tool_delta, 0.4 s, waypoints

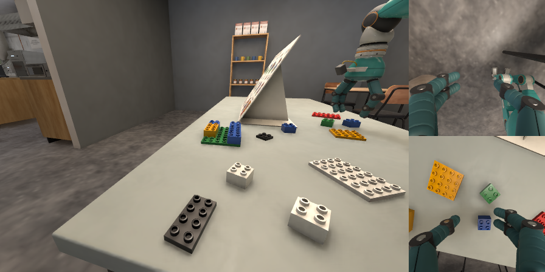R 461 90 482, 0 100 0, -9 0 100, 60, tips 0 -39 146, 12 38 147, -12 38 146. L -457 -45 -34, 0 100 0, 91 0 42, 60, tips 0 39 145, 12 -38 147, -12 -38 147. Base. Camera 151, 0 35 94, 100 0 0

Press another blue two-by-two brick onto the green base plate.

R463514509500499507501t500499500i500500500m500500500 L500500500500500500500t500500500i500499500m500499500 B500500500
